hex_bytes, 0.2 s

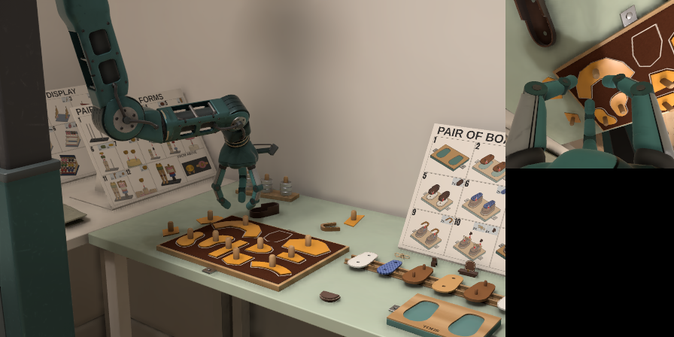R -40 514 1566, 0 100 0, -16 0 -99, 45, tips 0 -31 152, 27 15 152, -26 15 152. Base. Camera 1349, 0 27 96, 100 1 0

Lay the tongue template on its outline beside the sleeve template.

6546D87E57F88036A6B1D800800800800800800800800800800800800
